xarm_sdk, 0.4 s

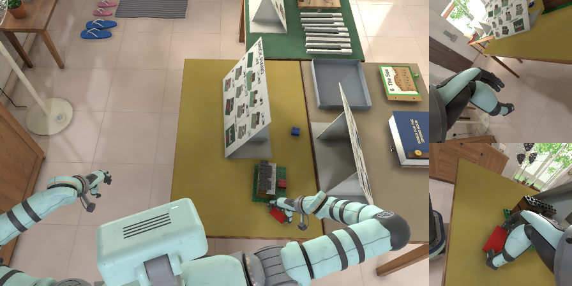R 294 -385 790, -15 21 -97, 82 57 0, 36, tips 13 6 97, 13 72 97, 5 37 57. L 447 201 959, 0 0 -100, -82 57 0, 39, tips 12 -13 104, 18 -65 105, 3 -65 105. Base. Camera -76 -69 2014, 50 -10 -86, -20 -98 0
right.set_servo_cartesian([294.1, -385.5, 790.3, -179.8, -14.8, 125.0])
right.set_gripper_position(376)
right.move_thumb(12.9, 6.1, 96.6)
right.move_index(13.0, 71.8, 96.5)
right.move_middle(4.9, 37.1, 57.2)
left.set_servo_cartesian([447.3, 201.0, 958.9, -179.9, -0.1, -125.1])
left.set_gripper_position(408)
left.move_thumb(12.4, -13.5, 104.1)
left.move_index(17.8, -64.6, 105.0)
left.move_middle(3.2, -64.9, 105.1)
base.move(0.0, 0.0, 0.0)

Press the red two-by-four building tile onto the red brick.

right.set_servo_cartesian([294.6, -385.5, 795.6, -179.8, -14.9, 125.0])
right.set_gripper_position(219)
right.move_thumb(13.6, 13.7, 95.6)
right.move_index(13.9, 64.8, 95.7)
right.move_middle(5.4, 37.1, 55.7)
left.set_servo_cartesian([447.4, 201.1, 958.7, -179.9, -0.1, -125.1])
left.set_gripper_position(413)
left.move_thumb(12.6, -13.2, 104.1)
left.move_index(17.8, -65.1, 105.0)
left.move_middle(3.2, -65.7, 105.4)
base.move(0.0, -0.1, 0.0)
